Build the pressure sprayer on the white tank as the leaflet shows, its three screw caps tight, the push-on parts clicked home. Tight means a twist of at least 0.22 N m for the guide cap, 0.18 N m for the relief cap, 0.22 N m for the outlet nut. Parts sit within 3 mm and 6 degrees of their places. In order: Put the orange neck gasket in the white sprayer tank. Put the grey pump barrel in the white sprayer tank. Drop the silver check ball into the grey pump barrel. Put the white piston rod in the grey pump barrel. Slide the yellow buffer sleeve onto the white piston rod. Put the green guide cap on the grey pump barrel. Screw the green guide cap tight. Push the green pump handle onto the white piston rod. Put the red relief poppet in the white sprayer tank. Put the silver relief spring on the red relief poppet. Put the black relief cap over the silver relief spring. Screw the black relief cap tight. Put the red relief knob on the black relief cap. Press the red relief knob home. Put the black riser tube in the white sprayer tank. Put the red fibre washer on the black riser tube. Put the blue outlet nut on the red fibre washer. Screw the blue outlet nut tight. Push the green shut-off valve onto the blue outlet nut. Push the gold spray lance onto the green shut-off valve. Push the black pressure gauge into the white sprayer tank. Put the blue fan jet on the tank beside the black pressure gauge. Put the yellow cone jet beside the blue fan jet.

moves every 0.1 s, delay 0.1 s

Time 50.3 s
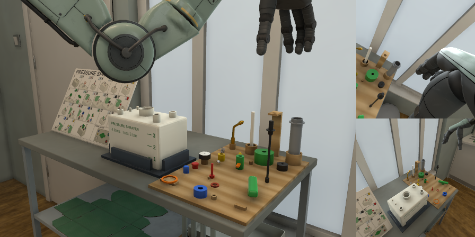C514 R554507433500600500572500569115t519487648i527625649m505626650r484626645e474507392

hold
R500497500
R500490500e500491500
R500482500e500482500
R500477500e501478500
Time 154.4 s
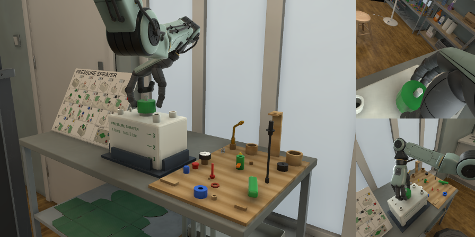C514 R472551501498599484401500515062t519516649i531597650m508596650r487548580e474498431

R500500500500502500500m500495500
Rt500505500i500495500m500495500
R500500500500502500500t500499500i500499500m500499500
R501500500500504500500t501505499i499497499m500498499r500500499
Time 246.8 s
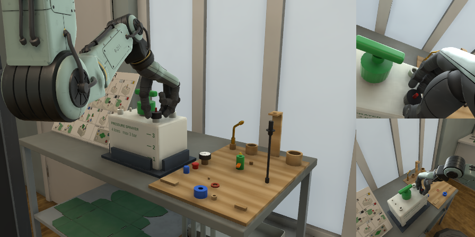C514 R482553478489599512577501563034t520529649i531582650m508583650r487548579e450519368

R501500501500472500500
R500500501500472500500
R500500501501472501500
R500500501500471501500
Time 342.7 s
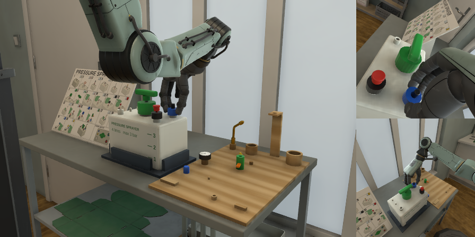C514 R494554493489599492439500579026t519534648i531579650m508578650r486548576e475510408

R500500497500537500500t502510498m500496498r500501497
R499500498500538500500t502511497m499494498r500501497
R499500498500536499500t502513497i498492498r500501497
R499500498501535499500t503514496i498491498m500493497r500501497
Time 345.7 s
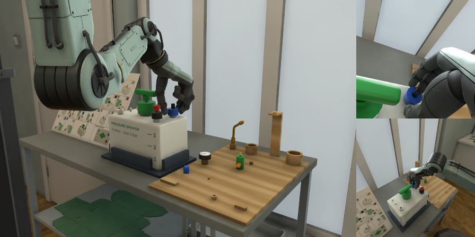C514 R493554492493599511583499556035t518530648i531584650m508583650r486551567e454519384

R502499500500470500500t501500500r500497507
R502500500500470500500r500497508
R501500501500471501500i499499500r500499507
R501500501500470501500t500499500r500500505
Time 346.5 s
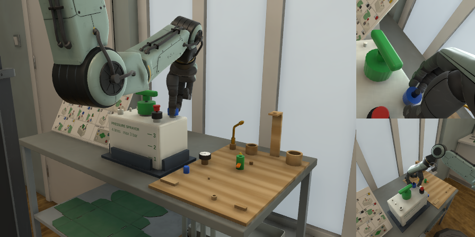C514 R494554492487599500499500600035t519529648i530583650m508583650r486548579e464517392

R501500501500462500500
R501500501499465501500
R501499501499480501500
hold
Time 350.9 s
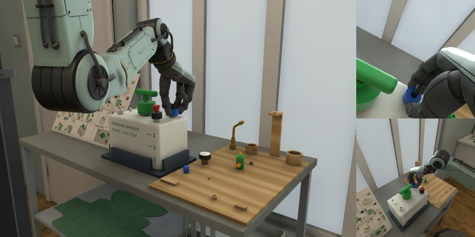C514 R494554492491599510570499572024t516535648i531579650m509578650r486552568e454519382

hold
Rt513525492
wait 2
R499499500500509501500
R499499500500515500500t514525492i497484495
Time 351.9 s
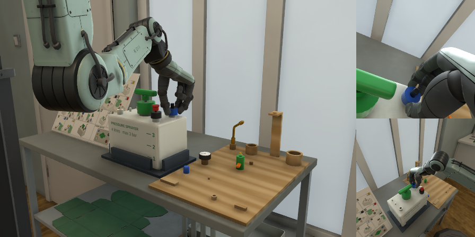C514 R494554492493599511579499561024t517535648i531579650m508576649r486552568e454519383

R499500501500509500500
R498499501500515500500t515525492m499490496
R498498501500511500500
R500499501500505500500
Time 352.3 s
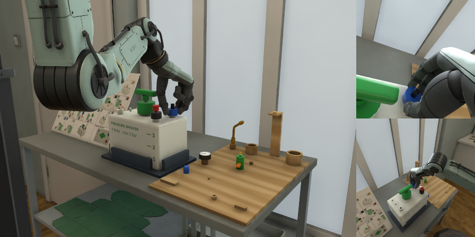C514 R493554492494599512586499551025t521534648i531579650m508577650r486552568e454519384

R500499500t510526491
hold
R500499500500502500500
R500499500500509500500
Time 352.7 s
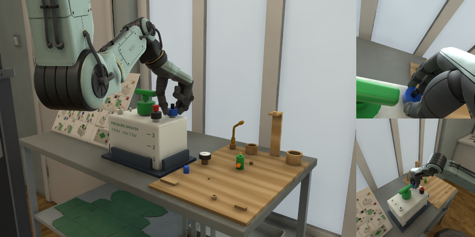C514 R493554492494599512587499550024t520534648i531579650m508577650r486552568e454519384

R499499500500515500500
R499499500500511500500
hold
R500499501
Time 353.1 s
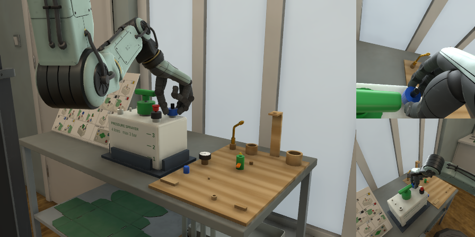C514 R493554491496599513593499538024t519535648i531579651m508576649r486552568e454518386

hold
Rt508519494i498487496m500493497
Rt503507499i499496499m500498499
Rt500499500i500501500m500501500
hold
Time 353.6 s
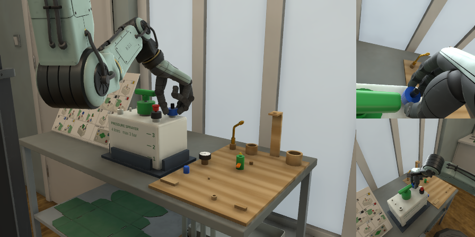C514 R493554492496599512593499537026t519533649i531580651m508576649r486552568e454518387

Rt501500500i500501500m500501500
Rt501500500i500501500m500501500
Rt501498500i500503500m500503500
Rt501494500i499506500m500507500r500498503
Rt501493500m500510500r500497507
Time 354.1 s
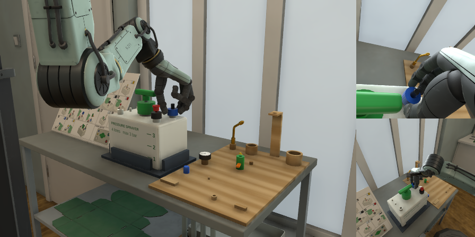C514 R493554492496599513593499537032t519531649i531583651m508580650r486552568e454518387

Rt500495500i500503499m500506500r500497508
Rt500498500r500499507
Rr500500505
R500499500m501499500r500500503
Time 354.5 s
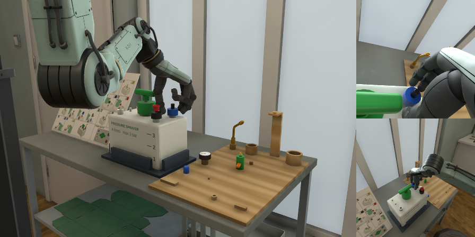C514 R493554492496599513593499537043t519525649i531587650m508588650r486549577e454518387

R500490499
R501481498t500501500
R503480492r500500501
R505484486
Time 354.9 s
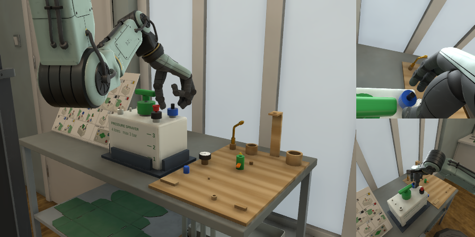C514 R493549491496599513593499537043t519525649i531587650m509587650r486549579e454518388

R504491489i500499500
hold
hold
hold
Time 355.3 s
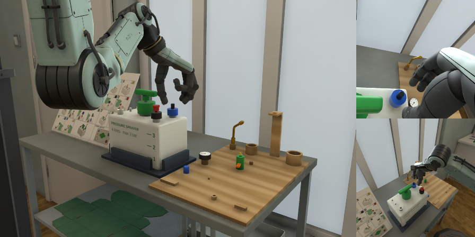C514 R495545487496599513593499537042t520526649i531586650m509587650r486549580e454518386

hold
hold
hold
R501500500
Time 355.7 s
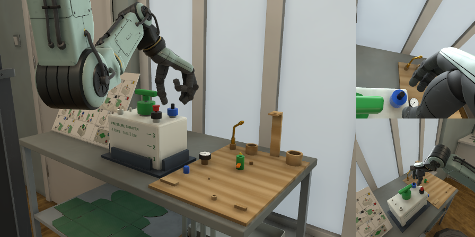C514 R495545488496599512593499537042t520526649i531586650m509587650r486549580e454518386

hold
hold
hold
R510500497499499501500t500502500i500499500m500499500
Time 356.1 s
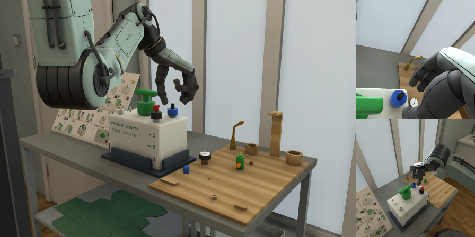C514 R495546488496599512593499537042t520526649i531586650m509587650r486549580e454518386

R521501493498497501500t500501500
R534503489497494501500t500507499i499497500m500497500r500500499
R544505486496492502500t500501500i500499500m500499500r501500500
R549508485494489502500t500501500
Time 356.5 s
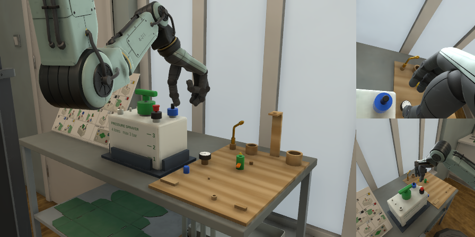C514 R506547484493599508590503543036t520530648i531584650m509585650r486549579e456518386

R549512485493487502500t501510498i500495499m499495499r500500498
R546521486493487502500t500500501i500499500m500499500r499500500
R542529487494488502500t500504500i500498500m500498500
R536536488495491501500t499495501i500501501m500501501r500500501
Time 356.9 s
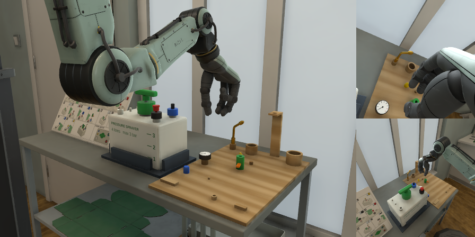C514 R527554477488599496580512559030t520533648i531582649m508582649r486549579e463517390

R532540490496493500500
R528543491497495500500
R524541492498496500500
R518533494
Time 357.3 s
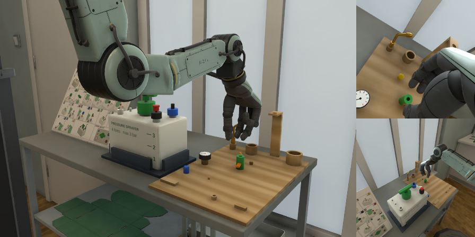C514 R542574472486598489573518567034t519530649i531582650m508583650r487549579e471515393

R512523496500499499500
R505513498500499499500
hold
hold
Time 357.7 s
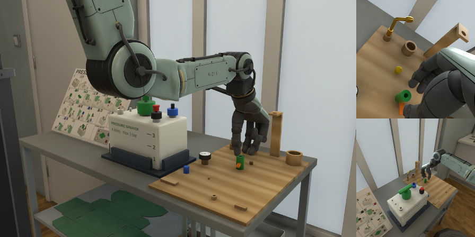C514 R545581471487598488572518568034t519530649i531582650m508583650r487549579e473515394

hold
R500500500
hold
R499504501
R496510504
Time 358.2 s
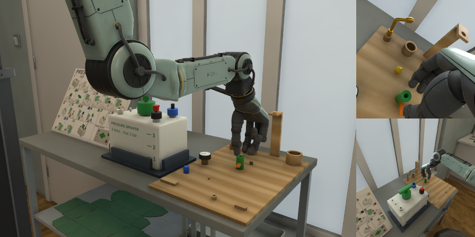C514 R545580471487598488572517568034t519530649i531582650m508583650r487549579e473515394

R496514505
R498514503
R500510500
hold
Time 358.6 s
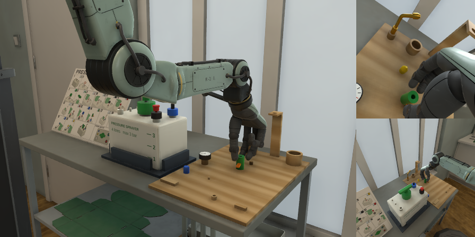C514 R544586472487598488572518567034t519530649i531582650m508583650r487549579e473515395

hold
hold
R500500500t500504500i500495500m500496500
Rt500506500i500494500m500494500
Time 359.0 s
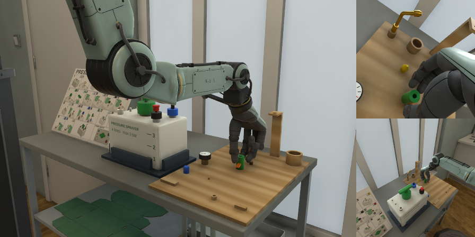C514 R544587472487598488572517568034t519530649i531582650m508583650r487549579e473515394

Ri500494500m500494500
Rt500505500i500494500m500494500
Rt500504500i500494500m500494500
Rt500504500i500494500m500494500
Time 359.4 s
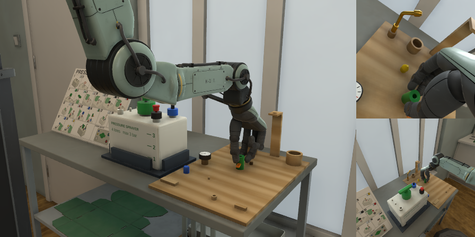C514 R544587472487598488572517567021t519536649i531575650m508576650r487549579e473515394

R500499500t500499500i500499500m500494500
R500492500t500504499i499497499m500499499
R498482501500499500500t501509497i499496498m500498498r500500497
R495472502500498500500
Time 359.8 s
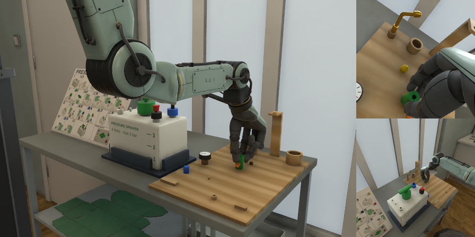C514 R544585472487598488572517567018t519535649i531572651m508571651r487549579e473515394

R491464503500496500500t501508498r500500496
R487456505500494500500i499495498m500497498r500500497
R484451507499493501500m500496498r500500497
R483449507499493501500i499495499r500500497
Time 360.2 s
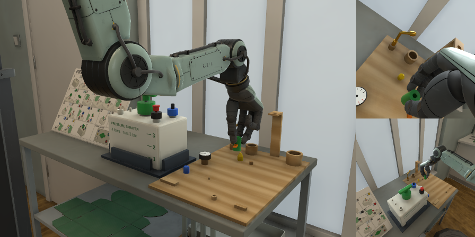C514 R541570474489599488568516572016t520538648i531572650m508572650r487549575e471515393

R484448507500493501500t500508498r500501497
R482449508500490501500
R479451509499486501500r500501497
R475458511499481501500
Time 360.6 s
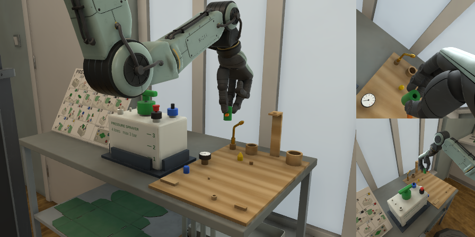C514 R532545477491599487556516581016t519538648i531572650m508572650r487550571e472514398

R473467512499477501500r500501497
R475480511499475501500
R476491510500475501500
R476497510500475501500
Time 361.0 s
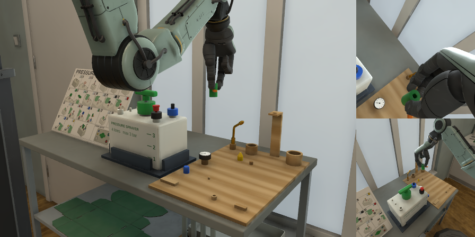C514 R522533481496598483530517594016t519538648i531572650m508572650r486551568e474513402

R475500510500474501500
R473502511500474501500
R469505512500475501500
R465507514500476501500
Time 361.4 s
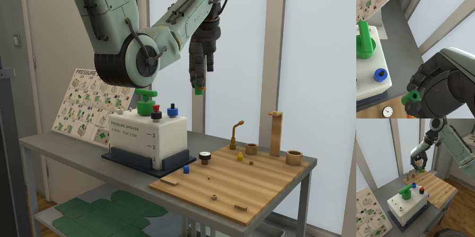C514 R511532486502598483492517598016t519538648i531572650m508572650r486551568e474512405

R463508515500477501500
R468508513500482501500
R475507510500488501500
R486504505501493501500
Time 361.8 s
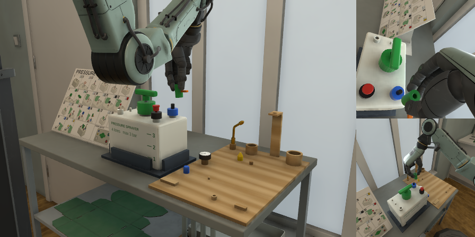C514 R497536492507598484460518590016t519538648i531572650m508572650r486551568e471511408

hold
R501500499500500500500
hold
R500500500
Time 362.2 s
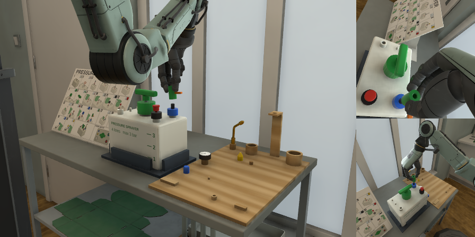C514 R493537493508598485454517587016t519538648i531572650m508572650r486551568e470511409

R500501500500501501500
R500506500501501503500
R501511499503501505500
R501511499
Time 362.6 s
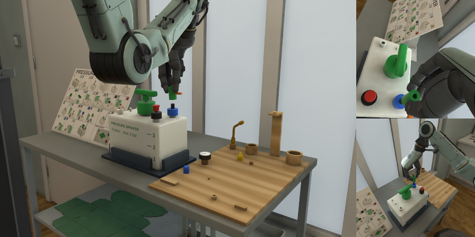C514 R493539493505599485455515588016t519538648i531572650m508572650r486551568e471511407

R500509499
hold
hold
hold
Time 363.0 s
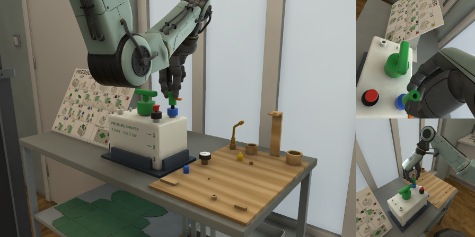C514 R493542493503599487455513588016t519538648i531572650m508572650r486551568e470512406

hold
Rt502515496i499492497m499493497r500500501
Rt503526491i498486495m499488495
R500501500t504532488i497483494m499485493
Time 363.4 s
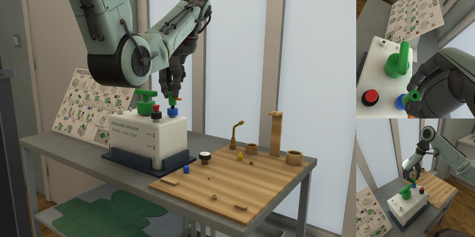C514 R493542493503599487455513588015t519538648i531572650m508572650r486551568e470512406

R501502500m499484493r500501499
R501504499
R500507499i497483493
R500510499
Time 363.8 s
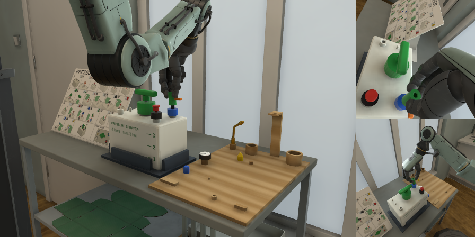C514 R493542493503599487455513588013t519540648i531571650m507572650r486552568e470512406

R500512499
R500512499
R500515499
R500517499
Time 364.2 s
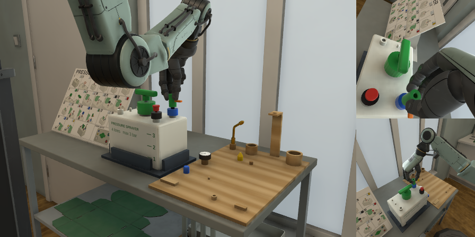C514 R493544493503599488455512588012t519539648i531570650m507571650r486552568e470512406

R500516499
R500517498
hold
R500516499498500501500
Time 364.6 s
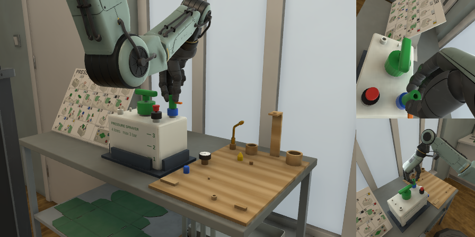C514 R493545493504599488455512588013t519539648i531569649m507571649r486552568e470512405

hold
R500515498
R500510499
R500504499
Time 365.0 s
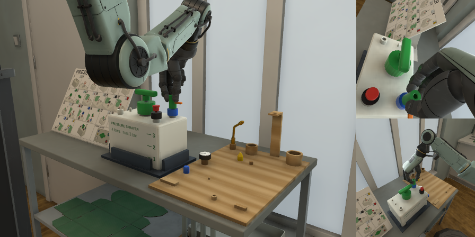C514 R493545493503599488455512588013t519538648i531569649m507571649r486552568e470512405

R500501500
R499499500
R499499499
hold
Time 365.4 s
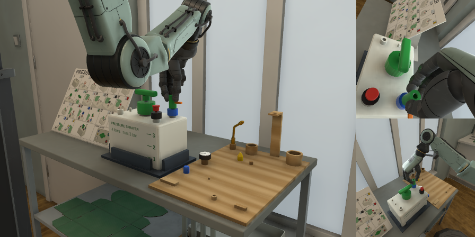C514 R493544493503599487455513588013t519539648i531570649m507571650r486552568e470512405

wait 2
Rt502516495i498492497m500492496
Rt500501500i500499500m500499500
Rt500499500i500501500m500501500
R500500500m500501500
Rt500500499i500501500m500501500
Rt500500499m500501500
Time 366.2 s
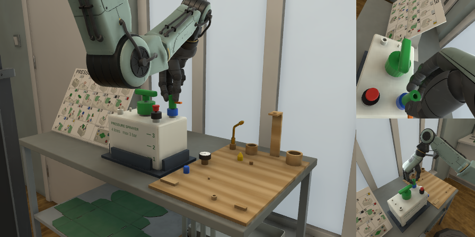C514 R493544493503599487455513588017t518536649i532572650m506572650r486552568e470512406

Rt501496500i500505500m500506500r500500501
Rt501492500i500510499m501510499r500498505
Rt501494501i499509500m501508500r500497508
Rt500498500i499505500m501504500r500497508
Rm501500500r500499506
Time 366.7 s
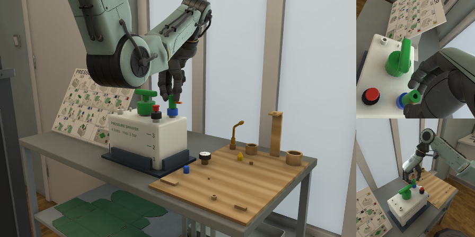C514 R493544493503599487455513588033t519529649i531581650m507582650r487549574e470512406

Rr500500504
R500495500
R500486500
R502480501
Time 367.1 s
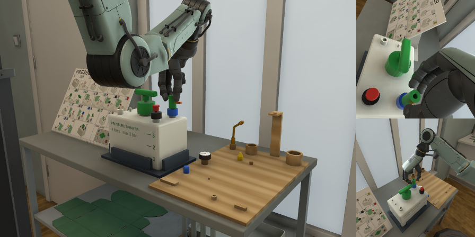C514 R493544493503599487455513588032t519530648i531582650m508582649r487549579e470512406

R505479502
R506484503
hold
hold
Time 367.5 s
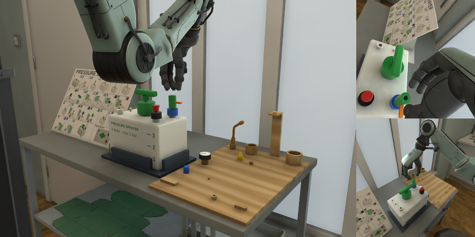C514 R495535494503599487455513588032t519530648i531582650m508581649r487549579e472510409

hold
hold
R504500501501504500500t500498500i500502500m500502500
R510502504501509500500
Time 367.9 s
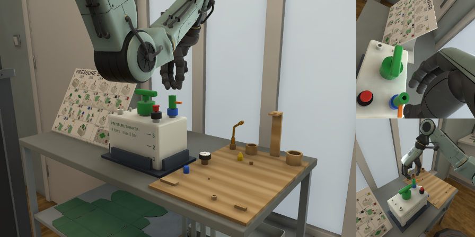C514 R495535494503599487455513588032t519530648i531582650m508581649r487549579e473510409

R522506511502516500500
R535509518503524500500
R541510520504528500500
R541510521505529499500
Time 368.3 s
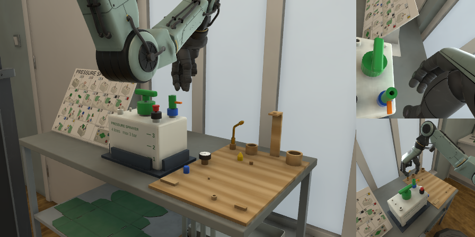C514 R504537499499599489477511597036t519528648i531584650m508583650r487549579e474510409

R540510520505529499500
R540510520505530499500
R540510520505530499500
R540510520505530498500
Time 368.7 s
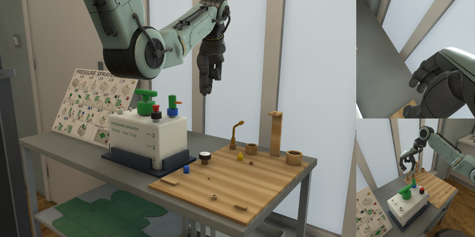C514 R522542508496600496521505598036t519528648i531584650m508583650r487549579e477508411

R541511519504530498500
R541512517504529498500
R542515511505529498500
R542519501505529499500
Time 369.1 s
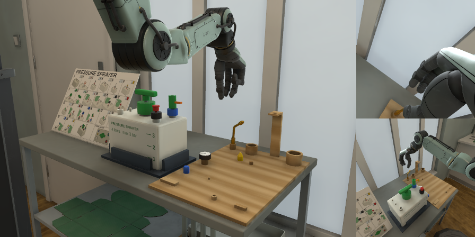C514 R540547516496600503562500579036t519528648i531584650m508583650r487549579e480505417

R537525485504525499500
R529532471503519498500
R511540472502515498500
R493544480502513499500
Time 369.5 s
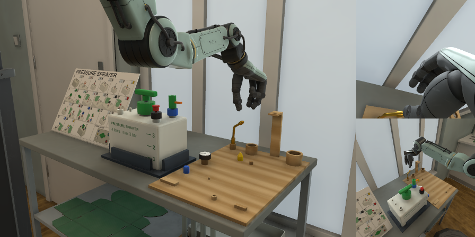C514 R557560510500599510587495548036t519528648i531584650m508583650r487549579e482505415

R484538491501509499500
R484527500501505499500
R490513502500503500500
R497504500500501500500
